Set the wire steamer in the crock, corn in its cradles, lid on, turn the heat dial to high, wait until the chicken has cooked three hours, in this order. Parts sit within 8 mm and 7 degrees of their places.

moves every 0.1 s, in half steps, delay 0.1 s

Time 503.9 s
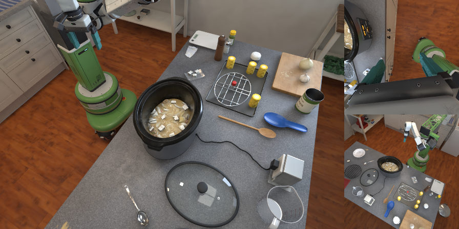C555 R408631432504600495401504517094e477593478

hold
B502502504
B508508513
B517516525
B524523536
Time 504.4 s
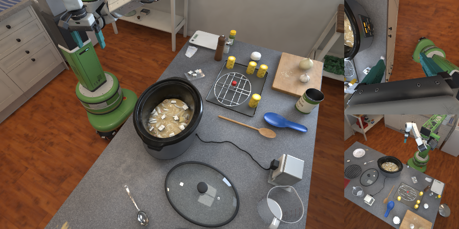C555 R414631434504600495401505514094e480593481

R502500501 B529528545
B531531551
B532532552
B531531550
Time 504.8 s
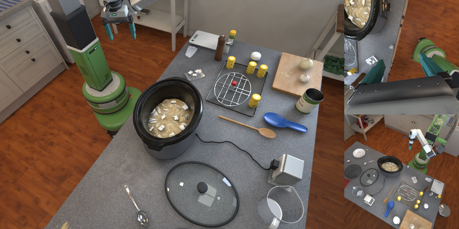C555 R448631450504600496400504500094e505593503

B528527545
B523522537
B517516526
B509508513
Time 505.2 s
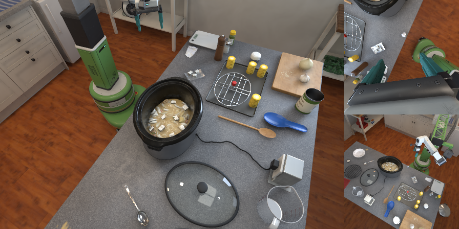C555 R475631467505600496401504487094e527593530

hold
hold
hold
hold
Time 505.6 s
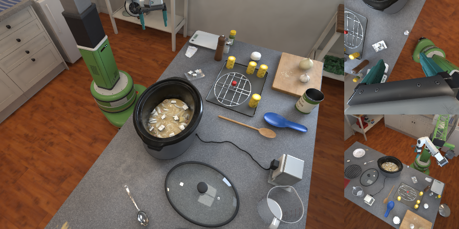C555 R478631469505600496401504486094e530593534

hold
R515494492503500508460
R533486483505500516460
R557480470505502530460
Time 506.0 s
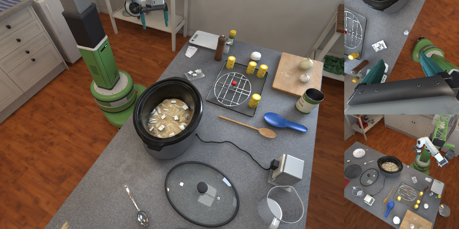C555 R480630468501600497401501486094e531594534

R576478460503504539500e521548508
R595482449496504545500e519550512
R602486444488502547464e514540512
R603496437477502547500e518554504
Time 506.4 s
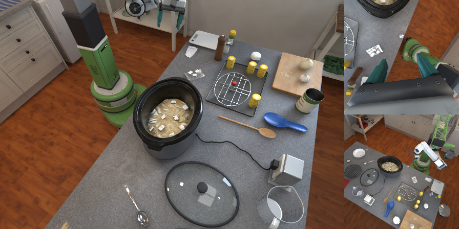C555 R497626459473596498405472489075e535603535

R601502432470500543500
R597512426464496540500
R593520421460492536500
R589526417457488532500
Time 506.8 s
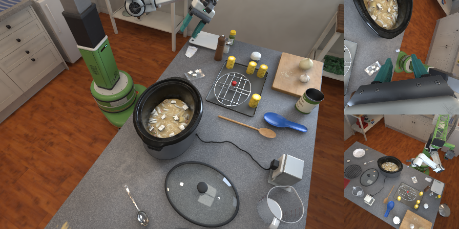C555 R515627447447583481416445496052e539617534

R587530411455486527500
R585534406454482521500
R582538402453478519500
R579544401453474517500
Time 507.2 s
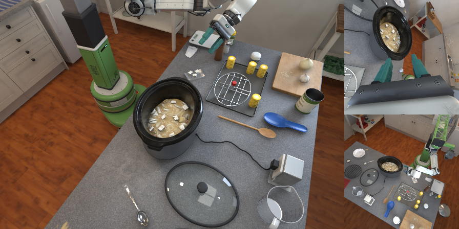C555 R536635426435557450430429510052e540635527

R578546398454470515500
R575548399456466512500
R572552400458464508500
R570552405460460504500
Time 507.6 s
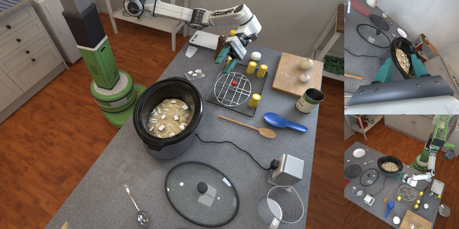C555 R552645406443530423435426519052e537650519

R567554411462458504500
R563552418465454503500
R563550424469452500500
R559546436470452498500
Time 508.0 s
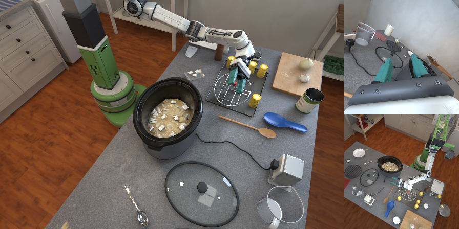C555 R564656390465509407432429518052e532664511

R557544448470450496500
R557540462475448496500
R555534474478448496500
R554528487480448495500
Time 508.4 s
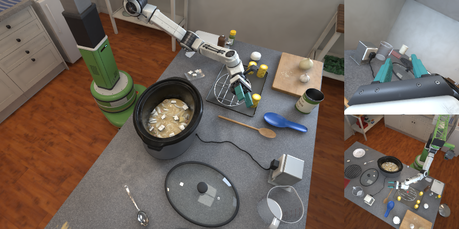C555 R578667378503489401426433505052e524677505

R552526499484448496500
R542516510486454497500
R530504513490464497500e513492518
R526502515492470498500e530470524
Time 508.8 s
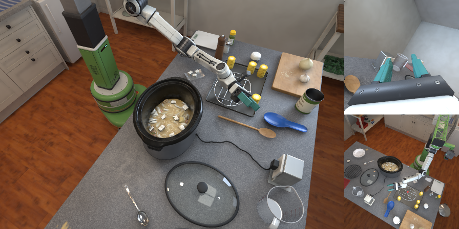C555 R587673378532480407425435489052e518685503

R536506527494466499500e528470521
R536512536496458500500
R545510554497448501500
R545510567502446505500
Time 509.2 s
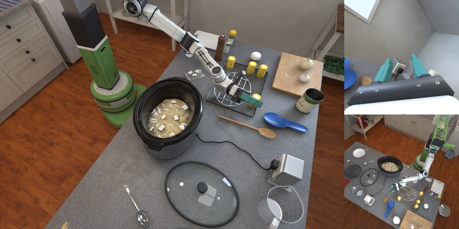C555 R594674385558475422431434470052e523680507

R540510576507446508500
R538508586513448511500
R529510590519454516500
R522510596528462521500
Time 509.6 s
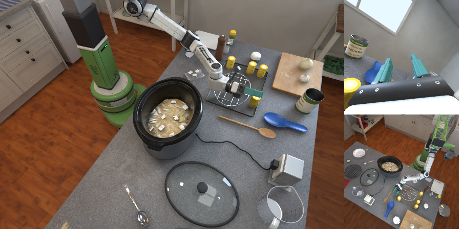C555 R603677401584484448452434443052e525680511

R510508592537472525500
R496512585543486526500e530464564
R482514576547498523500e531458572
R471516571547508521500
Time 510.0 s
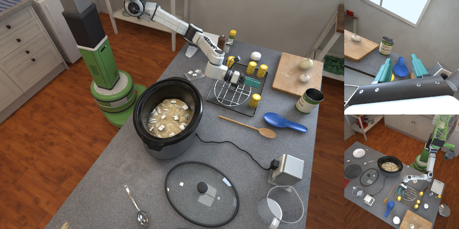C555 R604680420592511462473447420052e530676523

R463520564547516521500
R457522564547520519500
R453526564545524518500
R448530564543528517500
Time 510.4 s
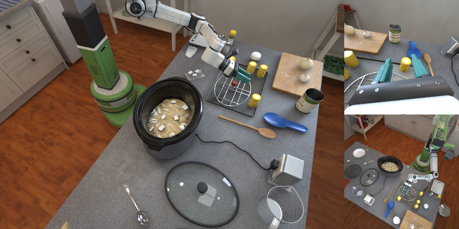C555 R596685434584537460469473409052e534667538

R448532564540530518500
R450530560535528515500
R455526554530524513500
R462522544523518512500
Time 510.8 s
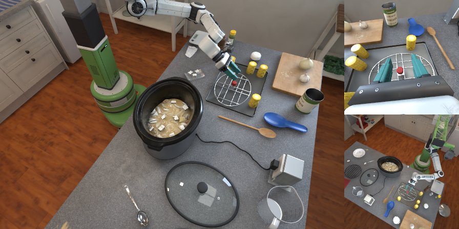C555 R585692447571557458453494412052e536658553

R473514531516514508500
R486506515
hold
hold
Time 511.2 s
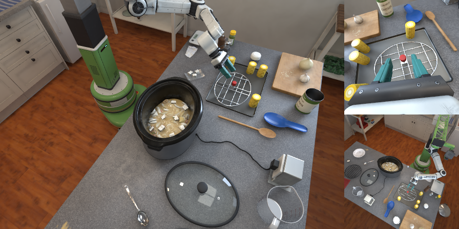C555 R580695453565564459446500416052e535654560

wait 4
R500498500
hold
hold
R510512494
R517528488
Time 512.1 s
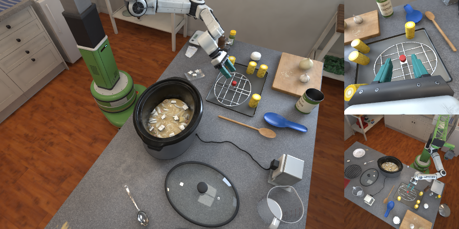C555 R581695452565564459446500416052e535654560

R527546482
R532554480
R533558479
R530554479
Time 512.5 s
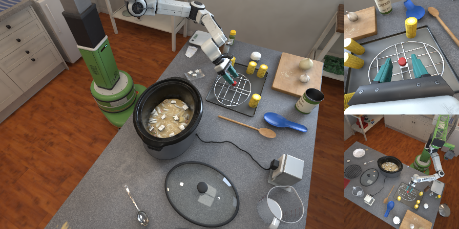C555 R586705448565564459446500416052e535658555

R526542484
R519532489
R510516494
hold
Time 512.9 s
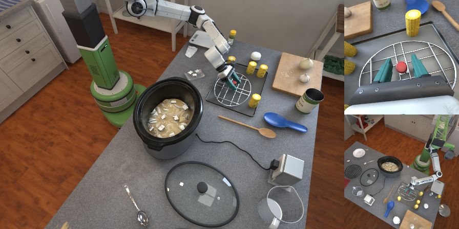C555 R591713445565564459446500416052e535663550

R500498500
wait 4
R499500502
hold
hold
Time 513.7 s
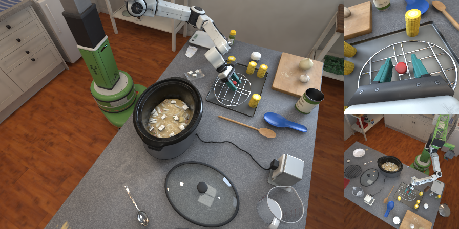C555 R592713445565564459446500416052e535663550

hold
R500498500500500500461
hold
hold
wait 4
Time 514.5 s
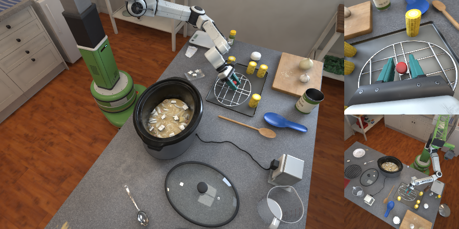C555 R592713445565564459446500416041e535663550

hold
hold
hold
R498490499
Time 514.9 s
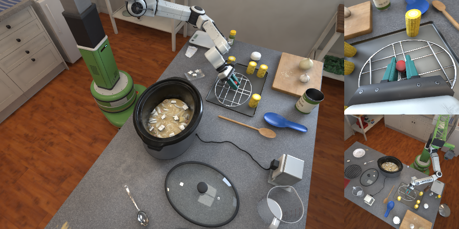C555 R592713445565564459446500416024e535663550

R498472499
R500440500
R500408500
R497386496
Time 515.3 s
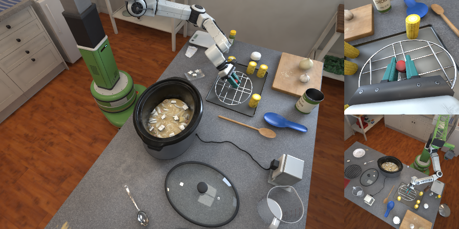C555 R592708445565564459446500416024e536660550

R492372489
R482372473
R470376456498498499500
R456388440
